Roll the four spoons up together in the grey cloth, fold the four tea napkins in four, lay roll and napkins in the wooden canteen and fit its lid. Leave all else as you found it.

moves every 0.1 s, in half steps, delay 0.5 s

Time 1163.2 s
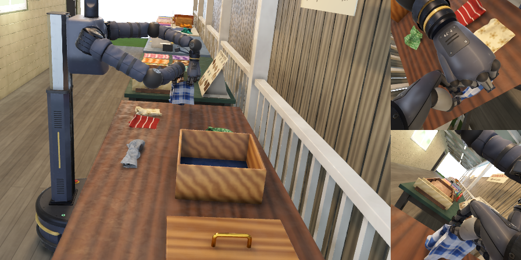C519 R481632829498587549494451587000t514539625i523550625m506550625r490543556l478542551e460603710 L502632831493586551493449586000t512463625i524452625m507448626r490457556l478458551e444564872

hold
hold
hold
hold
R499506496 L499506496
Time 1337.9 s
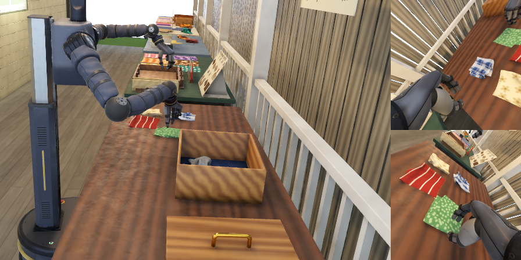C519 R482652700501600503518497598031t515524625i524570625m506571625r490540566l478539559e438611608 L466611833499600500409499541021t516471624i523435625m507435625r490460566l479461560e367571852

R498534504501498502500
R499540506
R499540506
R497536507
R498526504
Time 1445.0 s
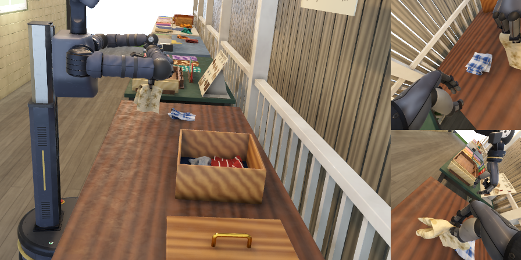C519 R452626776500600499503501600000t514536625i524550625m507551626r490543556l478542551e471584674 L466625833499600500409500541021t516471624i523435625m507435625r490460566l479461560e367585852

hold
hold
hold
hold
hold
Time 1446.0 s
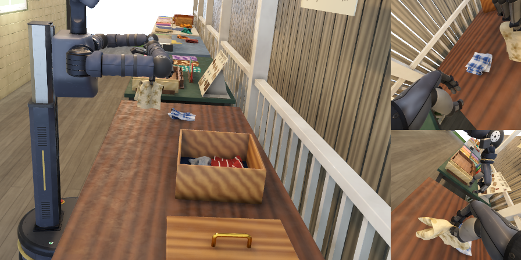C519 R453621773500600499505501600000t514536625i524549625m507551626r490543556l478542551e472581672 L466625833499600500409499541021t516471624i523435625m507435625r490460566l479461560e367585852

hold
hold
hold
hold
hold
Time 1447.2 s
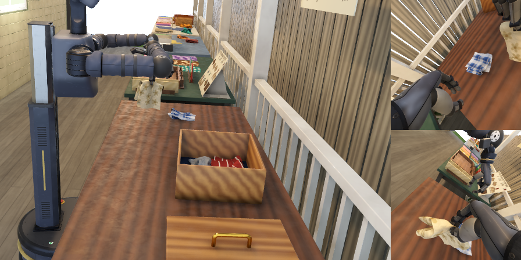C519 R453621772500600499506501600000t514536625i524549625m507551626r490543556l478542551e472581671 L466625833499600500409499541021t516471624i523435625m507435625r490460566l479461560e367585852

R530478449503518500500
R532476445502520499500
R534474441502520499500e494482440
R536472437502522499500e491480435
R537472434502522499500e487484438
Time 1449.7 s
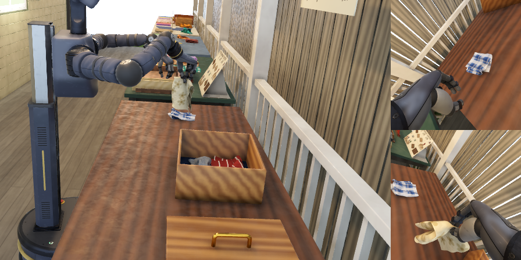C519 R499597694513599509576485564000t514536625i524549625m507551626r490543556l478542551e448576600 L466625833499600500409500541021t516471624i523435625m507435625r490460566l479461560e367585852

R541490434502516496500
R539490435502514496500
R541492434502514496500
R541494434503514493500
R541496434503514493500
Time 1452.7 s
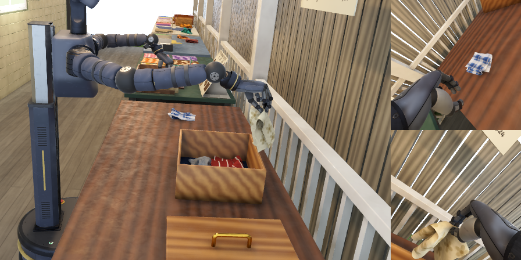C519 R571596591550587501587450502000t514536625i524549625m507551626r490543556l478542551e450582601 L466625833499600500409499541021t516471624i523435625m507435625r490460566l479461560e367585852

hold
hold
hold
hold
hold
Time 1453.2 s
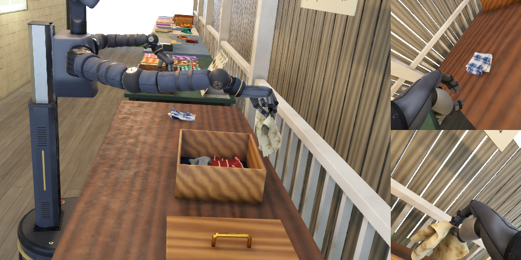C519 R575598588553585501585447501000t514536625i524549625m507551626r490543556l478542551e454583606 L466625833499600500409499541021t516471624i523435625m507435625r490460566l479461560e367585852

hold
hold
hold
hold
hold
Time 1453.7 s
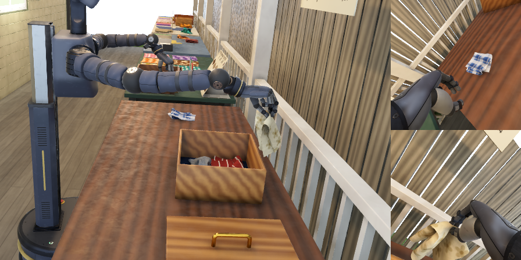C519 R575598588553585500585447501000t514536625i524549625m507551626r490543556l478542551e454582606 L466625833499600500409499541021t516471624i523435625m507435625r490460566l479461560e367585852

hold
R496496508500502503500
R492492516500506507500
R489490523501508509500e486482483 Le500502500
R487488527503510510500
R484486533502512513500
R481486538502514516500
R479484542503516518500
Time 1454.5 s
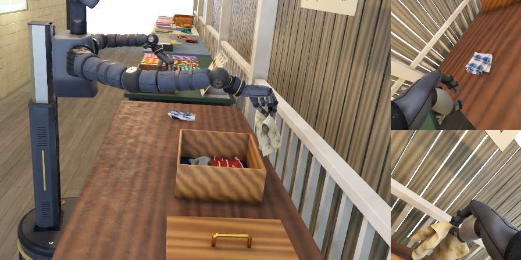C519 R575598589552586500586448500000t514536625i524549625m507551626r490543556l478542551e453582606 L466625833499600500409499541021t516471624i523435625m507435625r490460566l479461560e367585852

R478482545504518519500
R479484547504520519500
R482488547504522517500
R484490543505524514500
R484492543504524512500
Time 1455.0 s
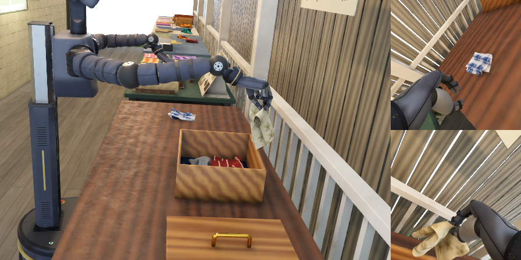C519 R570595598540591496591459489000t514536625i524549625m507551626r490543556l478542551e450577602 L466625833499600500409499541021t516471624i523435625m507435625r490460566l479461560e367585852

R485492540505524511500
R485496540507524510500
R486498539506524508500
R488498538504524509500e515482528
R488498538506524508500
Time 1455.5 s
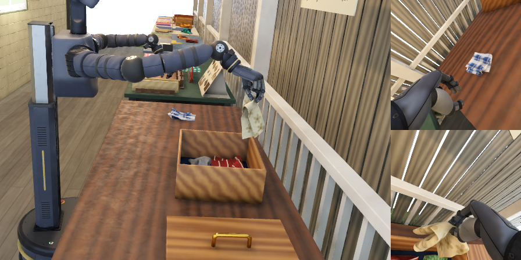C519 R564591610525597493591474468000t514536625i524549625m507551626r490543556l478542551e453572606 L466625833499600500409499541021t516471624i523435625m507435625r490460566l479461560e367585852

R488498538506526508500
R488500538506526508500
R490500537505524507500
R488500535505524507500
R487500537506524508500
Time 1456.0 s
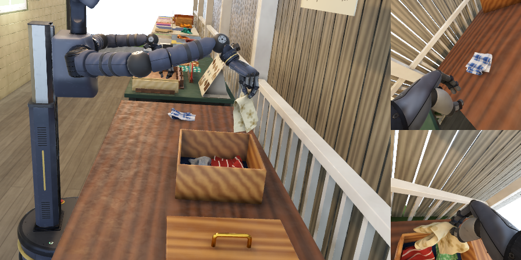C519 R560591620516599494584483449000t514536625i524549625m507551626r490543556l478542551e457569612 L466625833499600500409499541021t516471624i523435625m507435625r490460566l479461560e367585852

R487500537506526508500
R488500538506526508500
R490502537506524505500
R488504535506524505500
R489508533507526507500
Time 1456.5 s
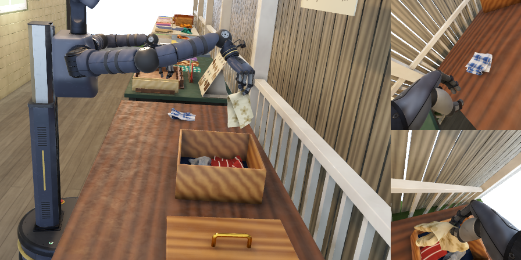C519 R556590631507600497568492427000t514536625i524549625m507551626r490543556l478542551e462566621 L466625833499600500409499541021t516471624i523435625m507435625r490460566l479461560e367585852

R489510533507526507500
R489512533506524505500
R491512531508524504500
R492516530508526504500
R493520527508526504500
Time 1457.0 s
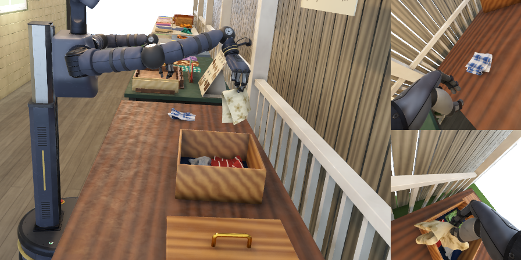C519 R553591642501600502549501413000t514536625i524549625m507551626r490543556l478542551e467564633 L466625833499600500409499541021t516471624i523435625m507435625r490460566l479461560e367585852

R493526525508524501500
R492534523510522503500
R493544517510520503500
R495552511511516502500e505520497
R497554500510510500500
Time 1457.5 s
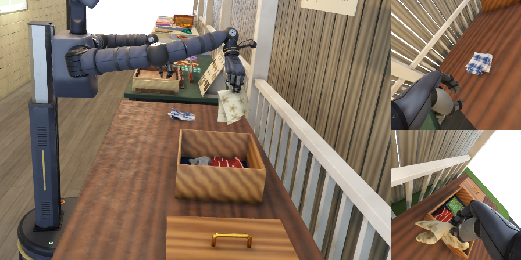C519 R550595650498600509528509404000t514536625i524549625m507551626r490543556l478542551e470565645 L466625833499600500409499541021t516471624i523435625m507435625r490460566l479461560e367585852

R497552492508506501500
R499550491506502501500
R501542492506500501500
R500534493506500501500
R500528493504500499500
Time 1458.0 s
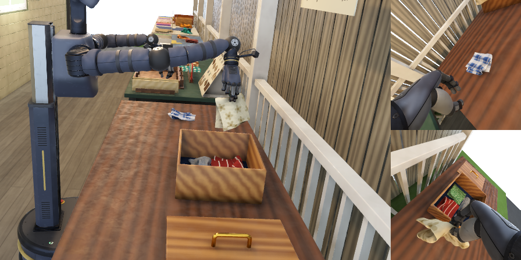C519 R549605656498598518508519402000t514536625i524549625m507551626r490543556l478542551e471569649 L466625833499600500409500541021t516471624i523435625m507435625r490460566l479461560e367585852

R501522494
R499516496
hold
hold
hold
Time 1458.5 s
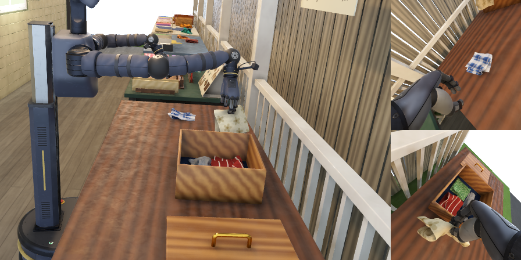C519 R548619654498597525505525403000t514536625i524549625m507551626r490543556l478542551e471576644 L466625833499600500409499541021t516471624i523435625m507435625r490460566l479461560e367585852

R500500500
hold
hold
hold
hold
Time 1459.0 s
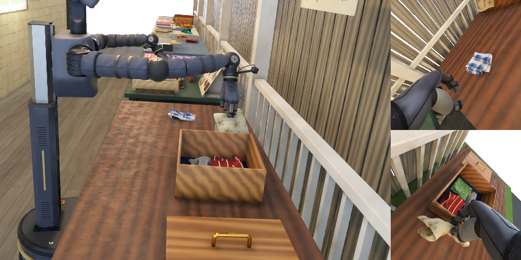C519 R549622654499597525505525403000t514536625i524549625m507551626r490543556l478542551e471578642 L466625833499600500409499541021t516471624i523435625m507435625r490460566l479461560e367585852

hold
hold
hold
hold
hold
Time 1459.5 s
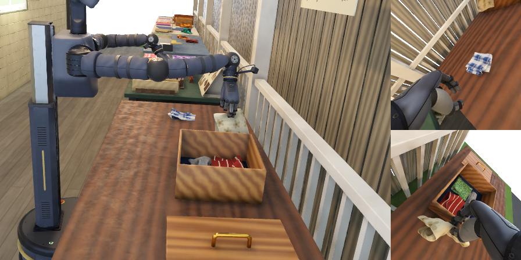C519 R549622654499597525505525403000t514536625i524549625m507551626r490543556l478542551e471578642 L466625833499600500409499541021t516471624i523435625m507435625r490460566l479461560e367585852

hold
R498502494503500500500
R498504487
R497506482
R496508481503500500500
R495508476
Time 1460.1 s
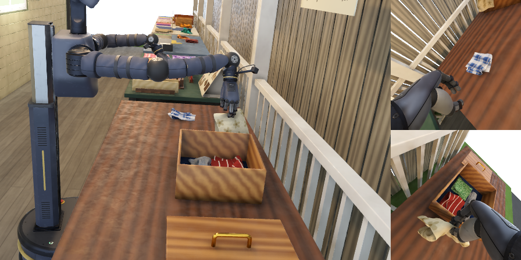C519 R549622654499597525505525403000t514536625i524549625m507551626r490543556l478542551e471578642 L466625833499600500409499541021t516471624i523435625m507435625r490460566l479461560e367585852

R496510474503500500500
R496510474503500500500
R496510474504500499500
R496508474
R496508474503500500500
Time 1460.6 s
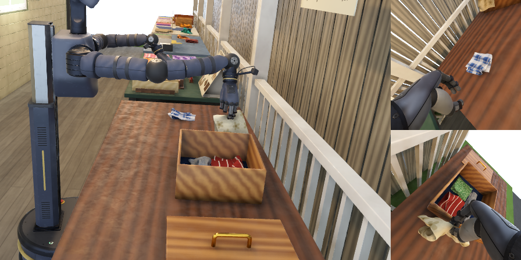C519 R548623650498596527505527404000t514536625i524549625m507551626r490543556l478542551e470579639 L466625833499600500409499541021t516471624i523435625m507435625r490460566l479461560e367585852

R497510475
R498512477503500500500
R500512476e494498485
R499512474
R499512474502500499500
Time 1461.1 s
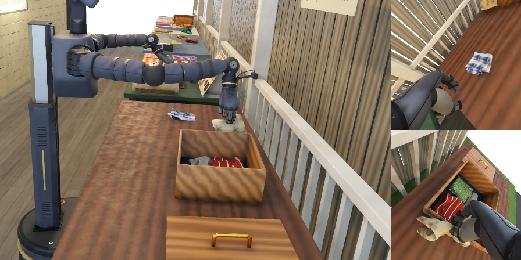C519 R547626643498595530505530405000t514536625i524549625m507551626r490543556l478542551e468581632 L466625833499600500409499541021t516471624i523435625m507435625r490460566l479461560e367585852

R500514476503500500500
R500512476503500500500
R501512477
R500512480502500499500
R499510481
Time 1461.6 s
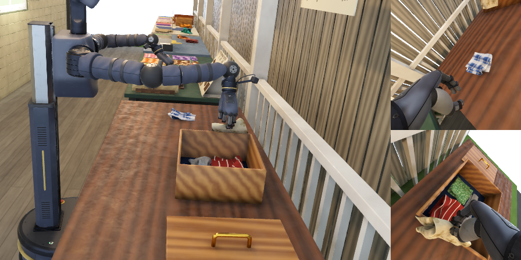C519 R546629636498595532505532405000t514536625i524549625m507551626r490543556l478542551e467582628 L466625833499600500409499541021t516471624i523435625m507435625r490460566l479461560e367585852

R500508483
R501506487501500502500
hold
R500500500
hold
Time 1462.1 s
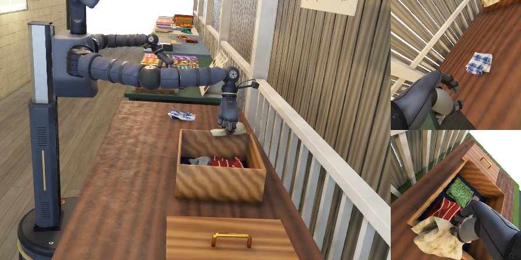C519 R546632630498594534505534406000t514536625i524549625m507551626r490543556l478542551e466584625 L466625833499600500409499541021t516471624i523435625m507435625r490460566l479461560e367585852

hold
hold
hold
hold
hold
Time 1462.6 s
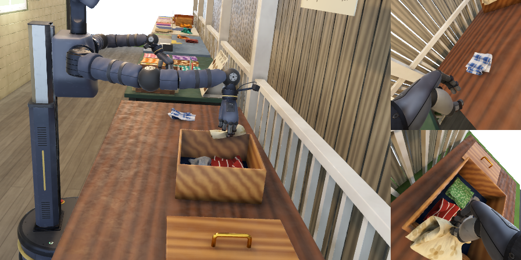C519 R546634628498594535505535406000t514536625i524549625m507551626r490543556l478542551e466584625 L466625833499600500409499541021t516471624i523435625m507435625r490460566l479461560e367585852

hold
hold
R499506496
R501512492
R502516489499500498500
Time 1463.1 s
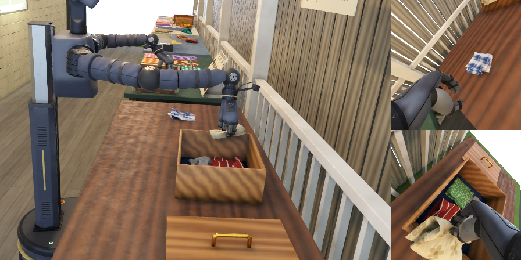C519 R546634627498594535505535406000t514536625i524549625m507551626r490543556l478542551e466584625 L466625833499600500409499541021t516471624i523435625m507435625r490460566l479461560e367585852

R500518490
R499518488
R501520487498500501500
R502520489497502500500
R503520490
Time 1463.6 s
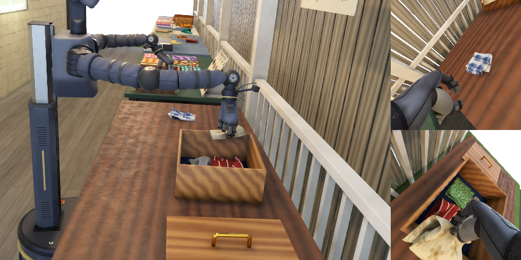C519 R546635627498594535505535406000t514536625i524549625m507551626r490543556l478542551e466585625 L466625833499600500409499541021t516471624i523435625m507435625r490460566l479461560e367585852

R502520486497500500500
R501520487
R502520489
R501520487497500500500
R502520489
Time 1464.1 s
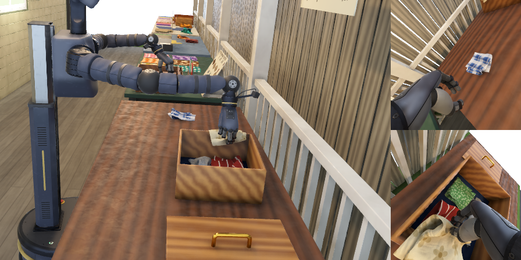C519 R547640623498594533505533406000t514536625i524549625m507551626r490543556l478542551e465587625 L466625833499600500409499541021t516471624i523435625m507435625r490460566l479461560e367585852

R503520488
R503520488497500500500
R502518486
R501516484
R502516482497500500500
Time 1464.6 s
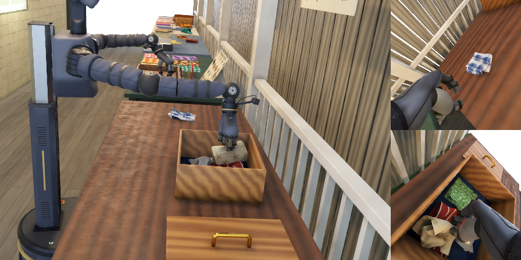C519 R547646620498595531505531405000t514536625i524549625m507551626r490543556l478542551e465590626 L466625833499600500409499541021t516471624i523435625m507435625r490460566l479461560e367585852

R502514482
R500512480
R500510480
R502510479
R502508479497502500500
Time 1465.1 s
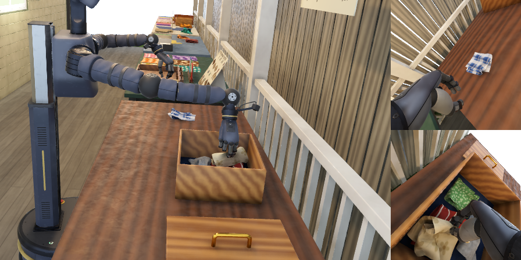C519 R548652616499595530505530405000t514536625i524549625m507551626r490543556l478542551e466592628 L466625833499600500409499541021t516471624i523435625m507435625r490460566l479461560e367585852

R500506483
R500504486
R500504490
R499502496
hold
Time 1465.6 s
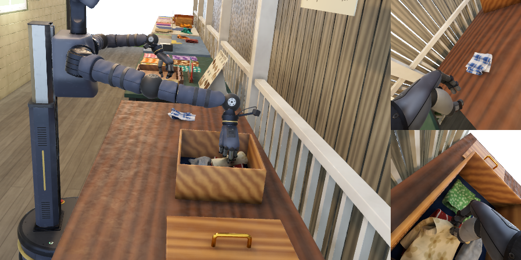C519 R548655610499596529506529404000t514536625i524549625m507551626r490543556l478542551e467593632 L466625833499600500409499541021t516471624i523435625m507435625r490460566l479461560e367585852

hold
hold
Rt503517494i498493497m499492495r500500501
Rt502509497i499501499m499500497r500500503l500500502
Rt501499499i501512501m500509499r500498507l501497505
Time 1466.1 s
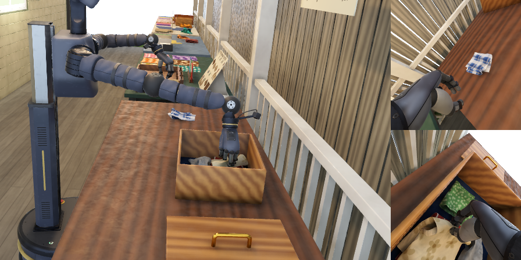C519 R548656607499596528505528404000t514536625i524549625m507551626r490543556l478542551e469592636 L466625833499600500409499541021t516471624i523435625m507435625r490460566l479461560e367585852

Rt501495500i500513501m500511500r500497508l501498504
Rt501492501i500511500m500511501r500498506l500499503
Rt500494501i499505500m500506501r500499504l500500502
Rt500498500i500501499m500502499
Rm500499500l500500502
Rm500499500l500500502
hold
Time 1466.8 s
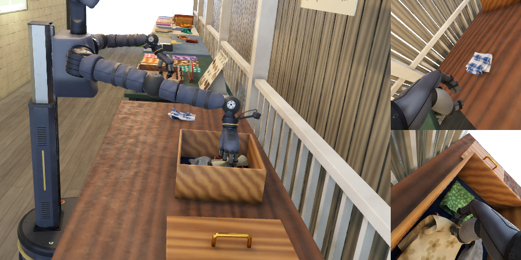C519 R548656607499596528505528404007t515536624i524558626m506558625r490541562l479540555e469592636 L466625833499600500409499541021t516471624i523435625m507435625r490460566l479461560e367585852

hold
hold
Rl501499501
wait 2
R500494497
R499486496498498501500
R499478496497498500500
R498474494497500500500
R494470495496498501500
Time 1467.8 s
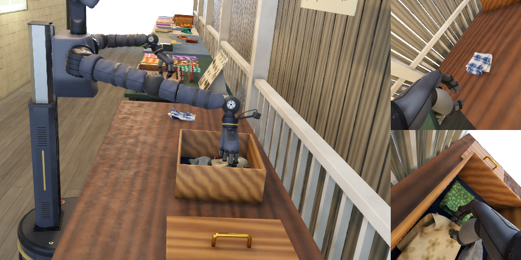C519 R548656607499596528505528404016t515531624i524563625m506563626r490540566l479539560e469592636 L466625833499600500409499541021t516471624i523435625m507435625r490460566l479461560e367585852

R494462502494494499500
R493462507494490499500
R490464514493488500500e481482460
R488466518492486499500
R487468519493484497500
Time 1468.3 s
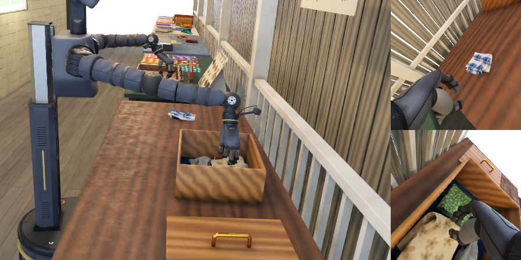C519 R548651606499597526506526403016t515531624i524563625m506563626r490540566l479539560e467591631 L466625833499600500409499541021t516471624i523435625m507435625r490460566l479461560e367585852

R490470517494486499500
R492474516496488501500
R493480515496490501500
R495486511497492500500
R498492504
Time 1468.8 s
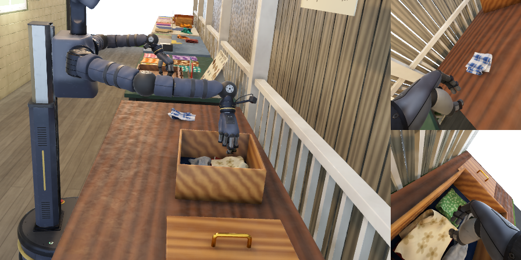C519 R546641609497598518517518403016t515531624i524563625m506563626r490540566l479539560e462587618 L466625833499600500409499541021t516471624i523435625m507435625r490460566l479461560e367586852

hold
R500500500500500500500
hold
R498498501t500495500i500505500m500505499
R498488504497496500500t500492500i500508500m500508499
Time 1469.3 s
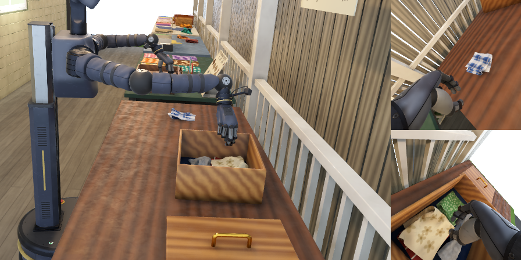C519 R544636612496599514526514405016t515531624i524563625m506563626r490540566l479539560e459585613 L466625833499600500409499541021t516471624i523435625m507435625r490460566l479461560e367585852

R497476510496490498500m500507500
R494466516496486498500
R492458520494484499500
R488452528493478497500
R485450538493472497500
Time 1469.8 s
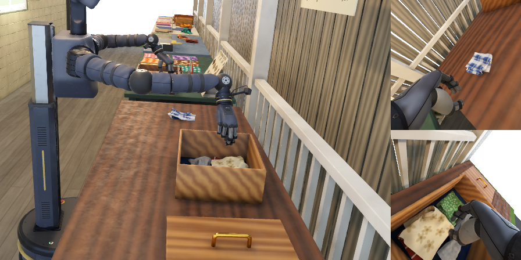C519 R543635613496599513527514405021t515529624i524565625m506565625r490540566l479539560e459585613 L466625833499600500409499541021t516471624i523435625m507435625r490460566l479461560e367585852

R483456544493468497500
R480466551496468498500e484486482
R478476555499466498500e490488485
R478482558499466498500e487494485
R478488558499466498500e489496488
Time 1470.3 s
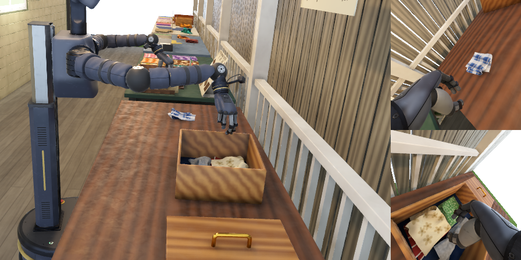C519 R542626617497600508540509409032t515524624i524571625m506570625r490540566l479539560e457582610 L466625833499600500409499541021t516471624i523435625m507435625r490460566l479461560e367585852

R478492558500466500500
R476494559500466500500
R476492559500466500500
R476492559502466499500
R476494559502466499500
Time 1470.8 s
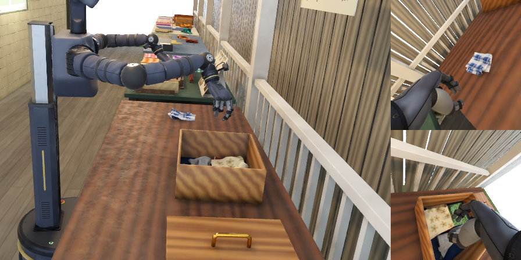C519 R536616633498600502569503428032t515523624i524571625m506570625r490540566l479539560e453579605 L466625833499600500409499541021t516471624i523435625m507435625r490460566l479461560e367585852

R476494559500466500500
R477492561499466498500
R477492561499466498500e501492502
R476492559500466500500
R476494559500466500500
